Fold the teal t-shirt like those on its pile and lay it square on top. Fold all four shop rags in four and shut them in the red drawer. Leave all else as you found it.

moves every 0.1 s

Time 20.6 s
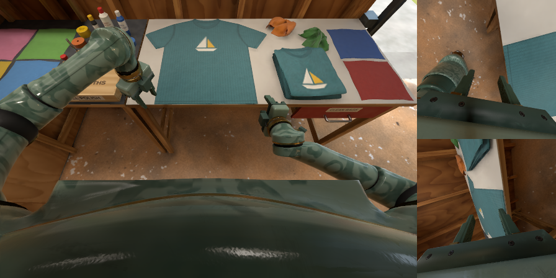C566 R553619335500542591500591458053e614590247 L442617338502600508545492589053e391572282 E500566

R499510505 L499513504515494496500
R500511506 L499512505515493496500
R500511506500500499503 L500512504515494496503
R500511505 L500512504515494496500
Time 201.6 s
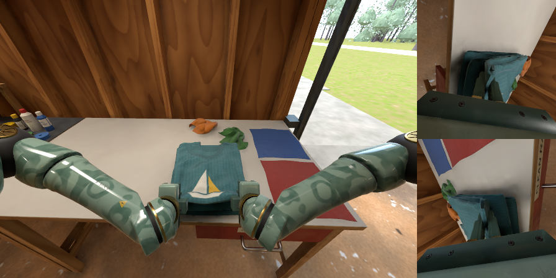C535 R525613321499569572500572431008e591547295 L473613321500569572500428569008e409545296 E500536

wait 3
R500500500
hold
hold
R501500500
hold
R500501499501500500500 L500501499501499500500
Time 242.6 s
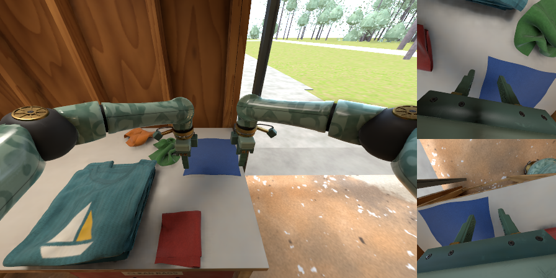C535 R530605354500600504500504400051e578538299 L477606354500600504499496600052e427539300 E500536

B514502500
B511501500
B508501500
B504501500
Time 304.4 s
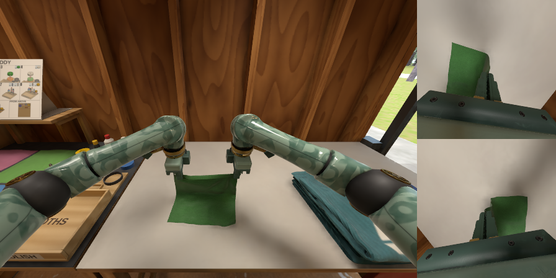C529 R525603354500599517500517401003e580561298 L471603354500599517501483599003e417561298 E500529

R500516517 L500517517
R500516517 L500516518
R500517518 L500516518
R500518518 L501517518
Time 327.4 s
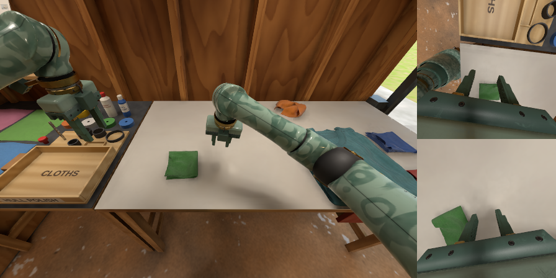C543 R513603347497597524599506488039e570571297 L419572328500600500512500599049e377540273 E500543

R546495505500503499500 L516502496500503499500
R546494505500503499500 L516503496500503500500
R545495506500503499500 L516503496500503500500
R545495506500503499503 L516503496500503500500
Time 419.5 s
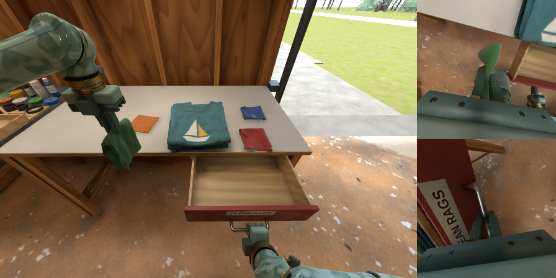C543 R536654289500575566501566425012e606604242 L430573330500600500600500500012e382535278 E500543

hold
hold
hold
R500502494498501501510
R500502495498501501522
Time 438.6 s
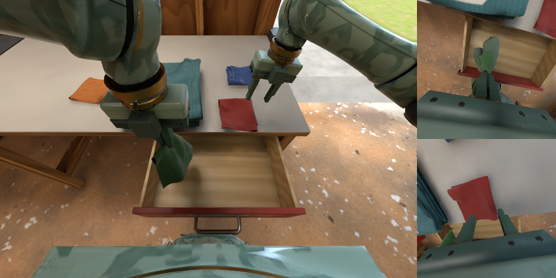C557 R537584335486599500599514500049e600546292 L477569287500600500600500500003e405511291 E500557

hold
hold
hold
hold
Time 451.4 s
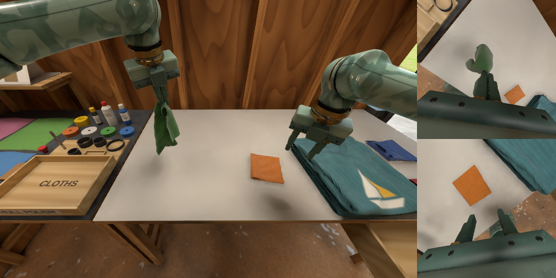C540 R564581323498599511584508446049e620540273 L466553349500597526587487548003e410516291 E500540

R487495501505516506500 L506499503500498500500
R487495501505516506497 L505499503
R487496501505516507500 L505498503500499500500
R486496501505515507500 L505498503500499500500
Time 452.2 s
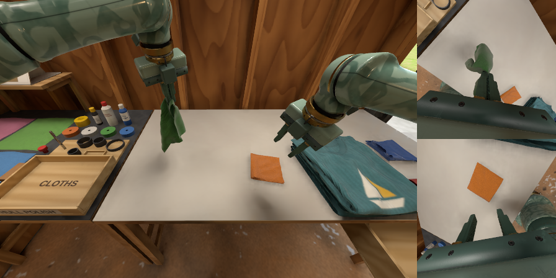C540 R553577325489595528548530417046e620539273 L470553352498597526585488551003e416516293 E500540

R488495501505515506500 L506499503500498500500
R488496501505515506496 L505499503
R488496501505515506500 L504499503
R487495501505515506500 L505498503500499500500
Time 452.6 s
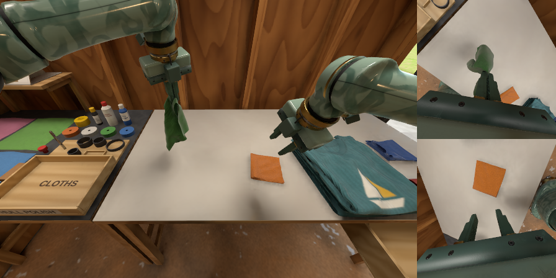C540 R548576325488592538526539412041e619538275 L472553353498597526584488553003e419516294 E500540

R488494502505515506500 L506498503500498500500
R488495501505515507500 L506499503
R488495501506516507500 L505499503501499500500
R488495501505516506497 L505499503501499500500
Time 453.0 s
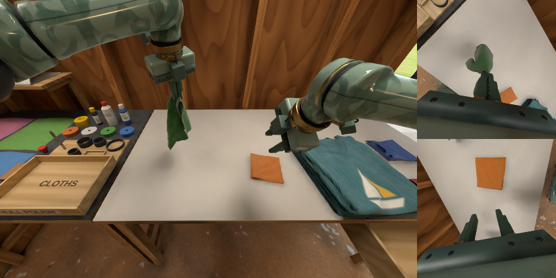C540 R543574326489588546505547412041e616536277 L474552355497597526583488554003e422515295 E500540

R488495501505515506500 L505498503500498499500
R489495501505515506500 L505499504
R489495501505515506500 L506499503500499500500
R488495501505515507500 L505499503
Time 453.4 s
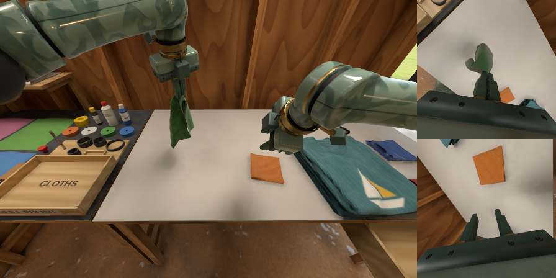C540 R538572327494583555479553418038e612533281 L477552357497597526582487556003e425515295 E500540

R486497501505512510500 L505498503500498500500
R484498501506509513500 L505498503
R485498502506507514500 L506498503
R484498502506507514497 L506499503501499500500
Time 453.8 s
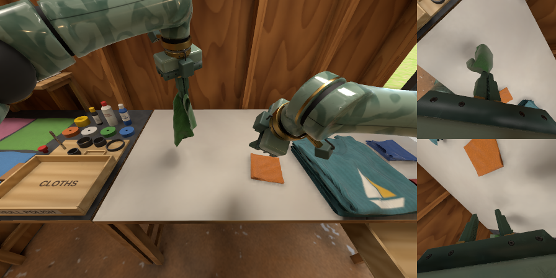C540 R532571328487577563458553426038e610534283 L479552358497597526581487558003e429515296 E500540

R484497501506507514500 L505499504501498500500
R483498501506506514500 L504499504
R484498501506506514500 L505499503500499500500
R484498502506507514500 L506499503500499500500
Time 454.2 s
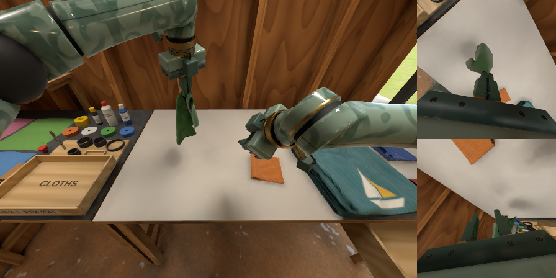C540 R525570329479568571441549436035e608537285 L481551360496597526579487559003e432516296 E500540

R485497502506507514500 L505499503500498500500
R485498501506506514500 L505498503
R485498501506506515500 L505498503500498500500
R485497501506507515500 L506499503
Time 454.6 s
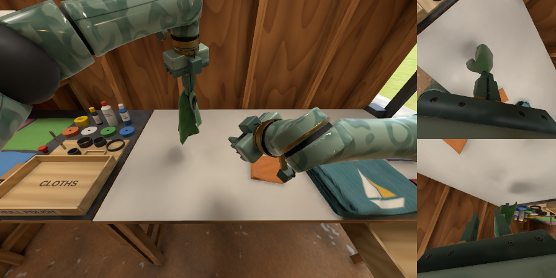C540 R518570330474556578426540446035e605542287 L483551361496597525578487561003e437516297 E500540

R485497501506507514500 L505499503
R485497502506507514500 L505499503501499500500
R485497502506506514500 L505498503501498500500
R486498501506506514500 L505498503500498500500
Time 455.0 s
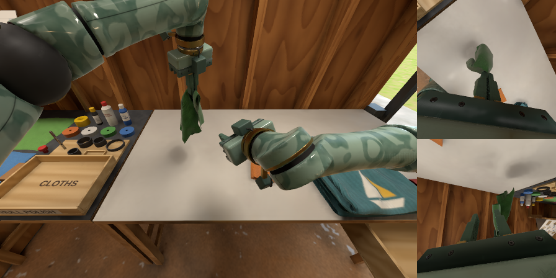C540 R512568331471544585414528457035e600548291 L485551363495596526577487563003e441516297 E500540

R486498501506507514500 L506498503
R485497501506507514500 L505499503500499500500
R485497501506507514500e481516508 L505499504
R486497501506507514500 L505499504500498500500
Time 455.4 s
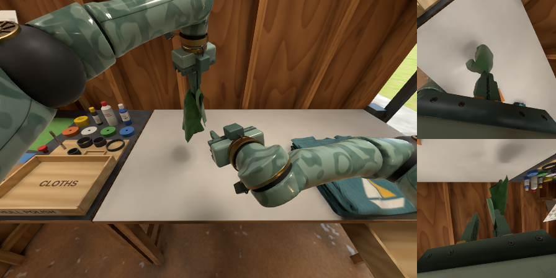C540 R506568331473531591406512468035e593556294 L488550365495597525576487564003e446517297 E500540

R486497501506507514500 L506499503
R488497500506506513500 L505498503
R492498500504504508500 L503498501501499500500
L501499500
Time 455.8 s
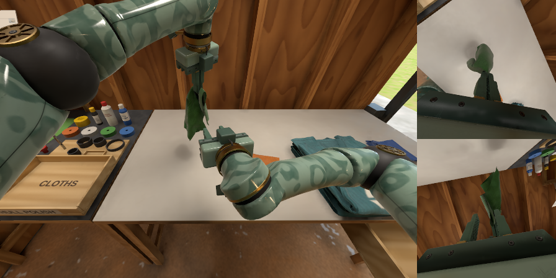C540 R502567332476521595403500475035e585563296 L489550366495597525575487565003e450517296 E500540

hold
hold
hold
hold
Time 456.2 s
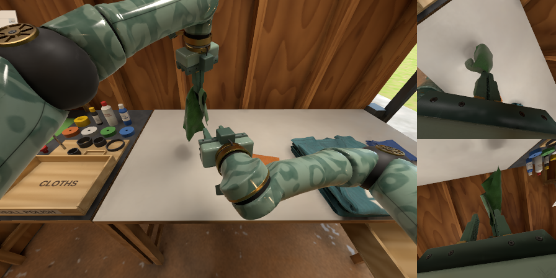C540 R502567332476521595403500476035e585563296 L489550366494596526575487565003e450517296 E500540

hold
hold
hold
hold
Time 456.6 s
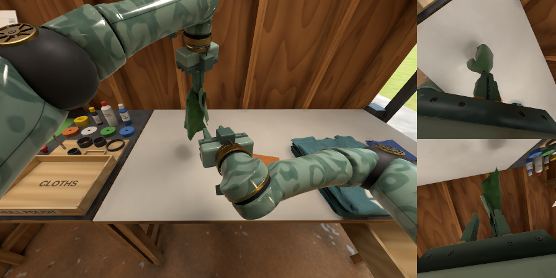C540 R502567332476521595403500476035e585563296 L489550366494596526575487565003e450517296 E500540

hold
hold
hold
hold
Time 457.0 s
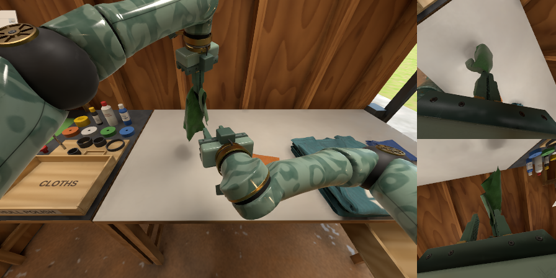C540 R502567332476521595403500476035e585563296 L489550366494596526575487565003e450517296 E500540

hold
hold
hold
hold
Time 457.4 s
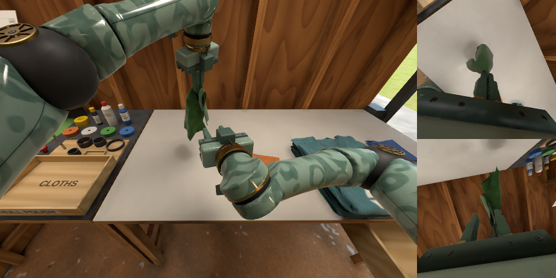C540 R502567332476521595403500476035e585563296 L489550366494596526575487565003e450517296 E500540

hold
hold
hold
hold
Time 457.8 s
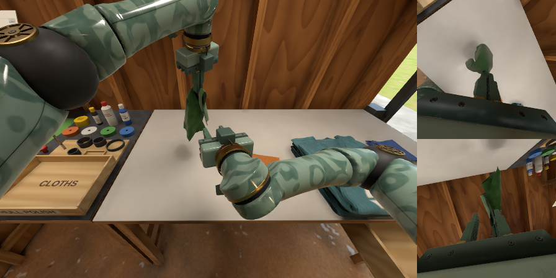C540 R502567332476521595403500476035e585563296 L489550366494596526575487565003e450517296 E500540

hold
hold
hold
R498503510500500500497
R496506520500500500495e501492501
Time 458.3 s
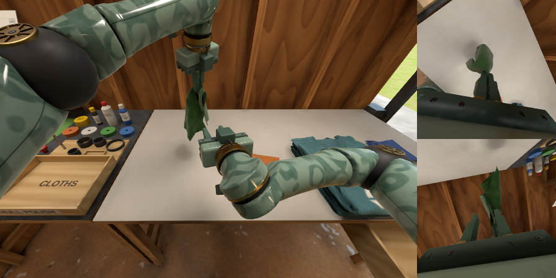C540 R502567333476521595403500476033e585563296 L489550366494596526575487565003e450517296 E500540

R495507525e501490502
R495507524e499492502
R495507524e498495502
R495507523e497495502
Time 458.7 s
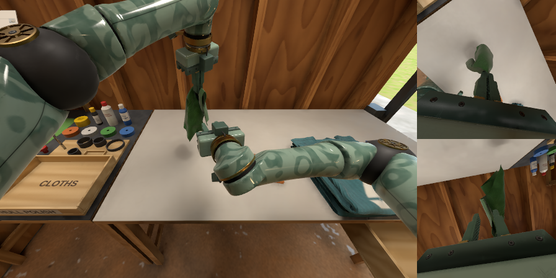C540 R500570343476521595403500476030e585560297 L489550366494596526575487565003e450517296 E500540

R495505520e497496502
R496503516500500500497e497497502
R496502513500500500497e497497502
R496503513e497497502
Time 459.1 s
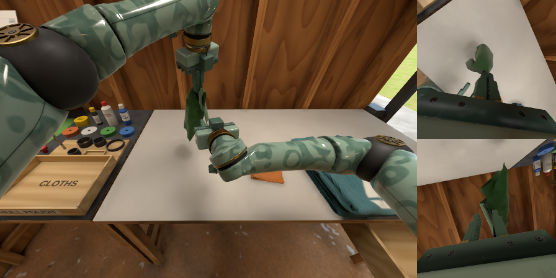C540 R498572351477521595403500476027e583558298 L489550366494596526575487565003e450517296 E500540

R496503513e498498501
R497502513e497498501
R497502513e496498501
R496502512e496498502
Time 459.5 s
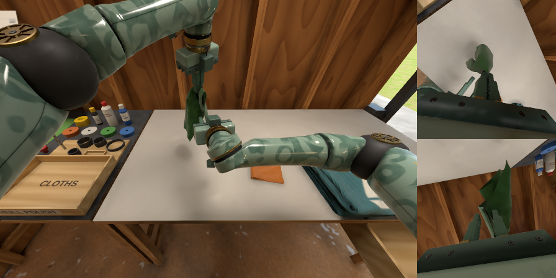C540 R497574358477521595403500476027e581558298 L489550366494596526575487565003e450517296 E500540

R497501507e498498501
R499500502
hold
hold
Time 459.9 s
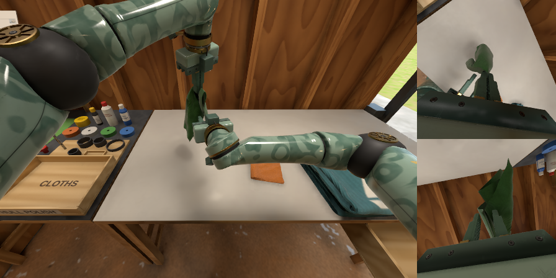C540 R496575360476521595403500476027e580557299 L489551366494596526575487565003e450517297 E500540

hold
hold
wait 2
R500500500500500500494
R500500500500500500487
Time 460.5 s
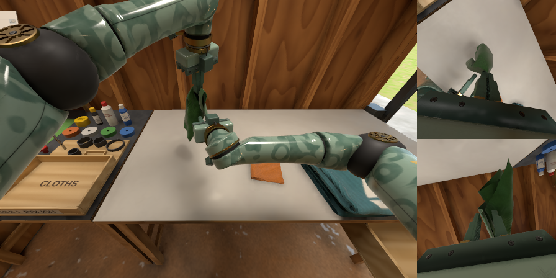C540 R496575360476521595403500476014e580557299 L489551366494596526575487565003e450517296 E500540

R499500500
R499499500500500501495
R499499501
R500500501500500500495
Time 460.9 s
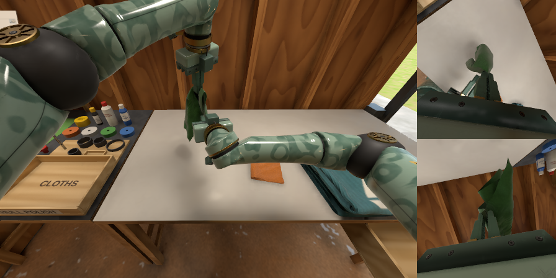C540 R496575360476521595403499476002e580558299 L489551366494596526575487565003e450517296 E500540

R499500500
hold
hold
R500499500
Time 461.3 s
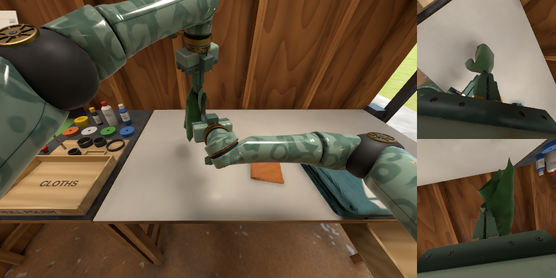C540 R495575360476521595403500476002e580558299 L489551366494596526575487565003e450517296 E500540

hold
hold
hold
hold
hold
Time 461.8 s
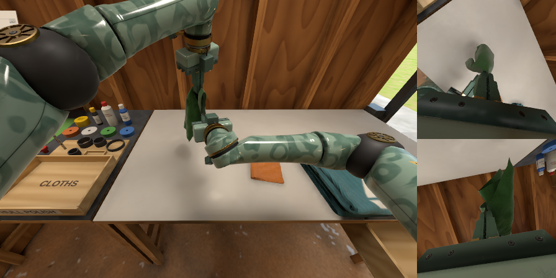C540 R495575360476521595403500476002e580558299 L489551366494596526575487565003e450517296 E500540

hold
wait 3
L500499499500500500511
hold
hold
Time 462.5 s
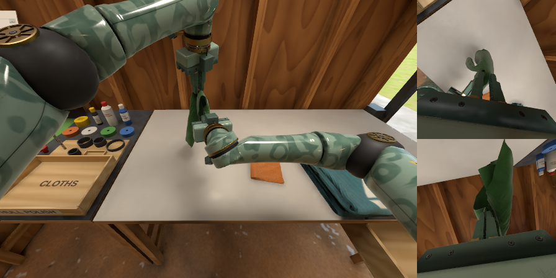C540 R495575360476521595403500476002e580558299 L489550366494596526575487565014e450517296 E500540

hold
L500500499500500500514
hold
hold
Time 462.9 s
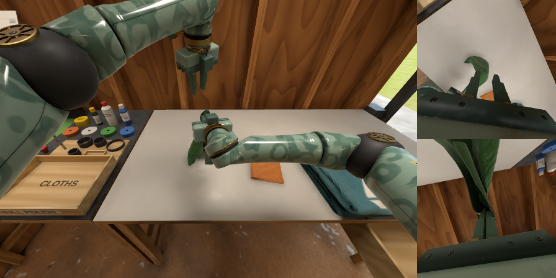C540 R495575360476521595403500476002e580558299 L489551366494596526575487565028e450517296 E500540

hold
R503497499499499497500 L494497499500498498500
R507493498497499491500 L484494498501494495500
R511490498496500486500 L476492497502491493503
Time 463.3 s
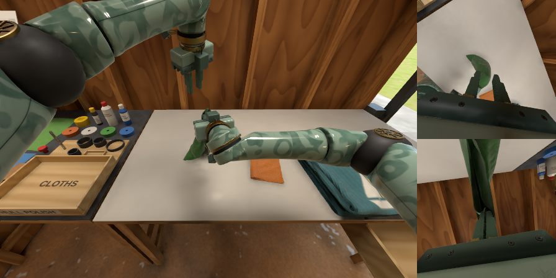C540 R497573360477526594403507475002e581555299 L485549366497596526570483569030e445516297 E500540

R511489497495500484500e504476502 L473492496503489492500
R512489497495500484500e504475501 L474493496502489492500e460493496
R513489498495500484500e503476500 L475493496502489492500
R513488498495500484500e503477499 L475492496502490492504
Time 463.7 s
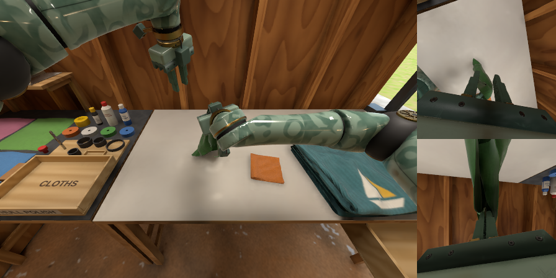C540 R503569359484536592408527473002e582545299 L475546364504595530556473578035e429514295 E500540

R513489498495500484500e502478499 L474493496502490492500
R513489498495500484500 L473492497502489492500
R513489498495500484500 L474492496502489492500
R513488497495500484500 L474492496502490492504
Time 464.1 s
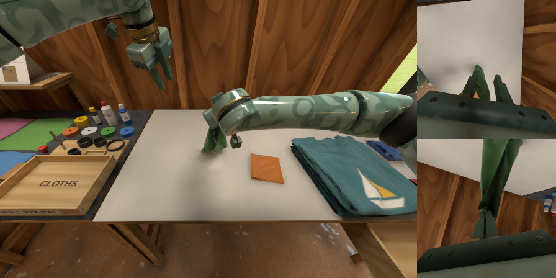C540 R508564359493546589416546470002e583537298 L464543363510593534540465585039e415513292 E500540

R513488497495500484500 L474492496502490492500
R512488498494499487500 L481496495502489491500
R510486499492499490500 L495503491502489489500
R509485499491499493500 L505508488502489488500
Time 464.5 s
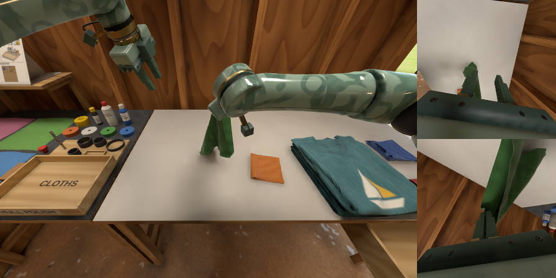C540 R513559358501555584426556464002e583530297 L458543360517590539520458588039e404514287 E500540

R508484499490499494500 L509510486501489487500
R508484499490499494500 L508510486501489486500
R508484499490499494500 L508510487501489486500
R508485499490499494500 L508509487501489486500e482507490
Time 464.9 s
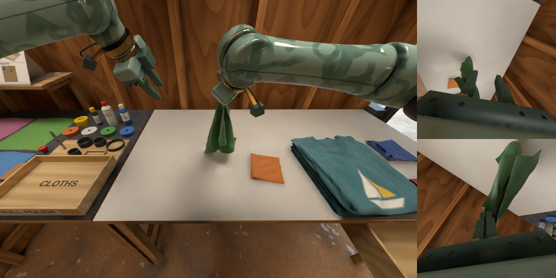C540 R516553358505566575431557454002e583523296 L461548355527585545497454589039e396518284 E500540

R508484499490499494500 L509509487501489486500e483505489
R508484499490499494500 L508510487502489486500
R508484498491499494500 L507510487502489487500
R508484499491499494500 L507510487501489487500
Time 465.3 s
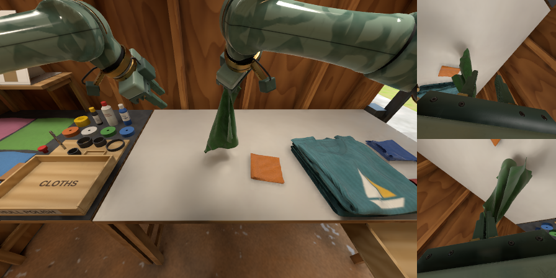C540 R520546358510575565437555445002e580518295 L465552350535578553473454585039e389521280 E500540

R509484499490499494500 L507509487501489486500
R509484499490499494500 L507509487501489486500
R508483498491499494500 L507509487501490486500
R508484498491499493500 L507510487501490486500
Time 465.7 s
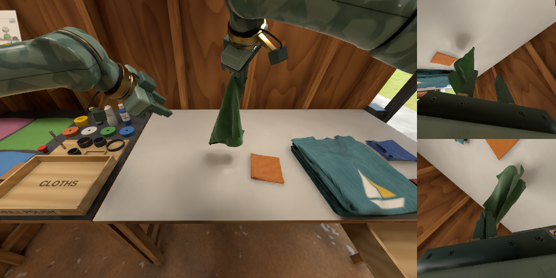C540 R523540358515583554442552437002e576512293 L468556345541569560452460578039e384525276 E500540

R509484498490498493500 L507510487502489486500
R509484499490499494500 L507509487502489487497
R509483498491499494500 L507509487501489487500
R508483498491499494500 L507509487501489486500
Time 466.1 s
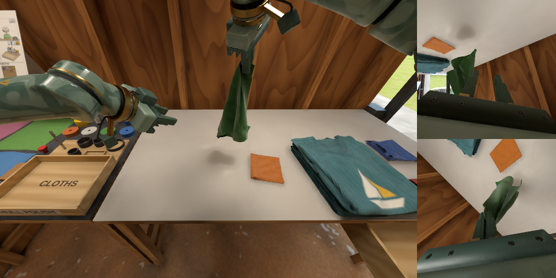C540 R527533357522588542449547429002e570507292 L470560340542559568433470568036e381529275 E500540

R509483498491499494500 L506509487501489486500
R507487499492499495500 L505507490501491489500
R503493499 L503503495
L501500498500499498500
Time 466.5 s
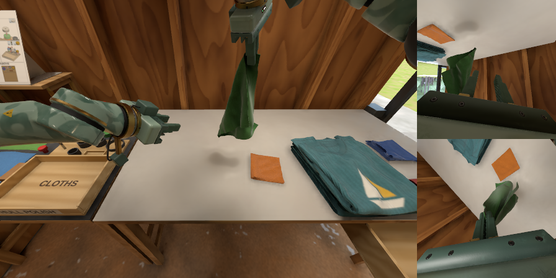C540 R529529357527590534452543424002e563504291 L472563337542553574423478560036e380534275 E500540

hold
hold
hold
hold
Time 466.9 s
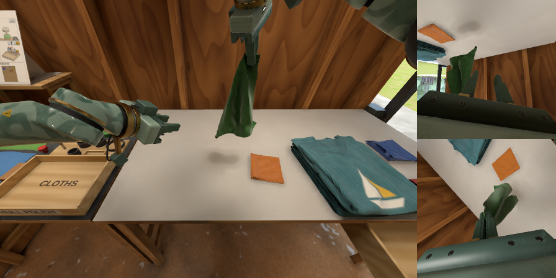C540 R529529357527590535452544424002e563504291 L472563337542553573423478560036e380534275 E500540

hold
hold
hold
hold
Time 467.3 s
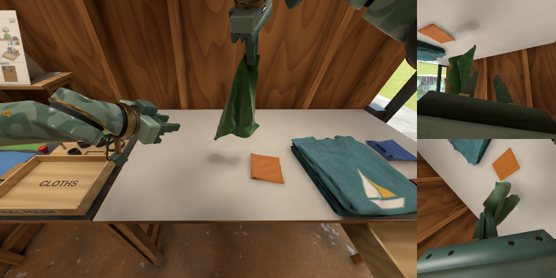C540 R529529357527590535452544424002e563504291 L472563337542553573423478560036e380534275 E500540

hold
hold
hold
hold
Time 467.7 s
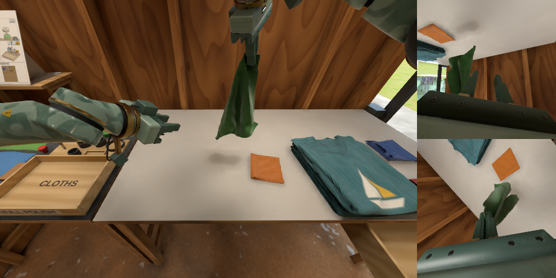C540 R529529357527590535452544424002e563504291 L472563337542553573423478560036e380534275 E500540

hold
hold
hold
hold
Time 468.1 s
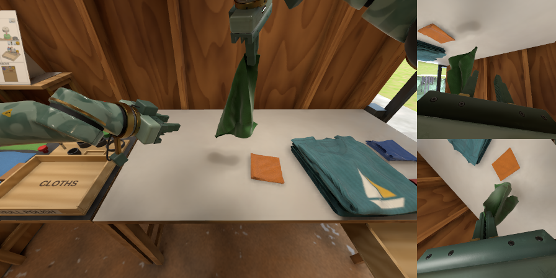C540 R529529357527590535452544424002e563504291 L472563337542553573423478560036e380534275 E500540

hold
hold
hold
hold
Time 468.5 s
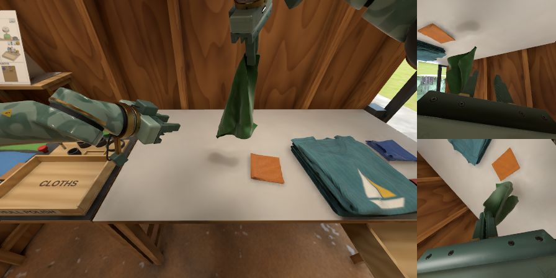C540 R529529357527590535452544424002e563504291 L472563337542553573423478560036e380534275 E500540

hold
hold
hold
hold
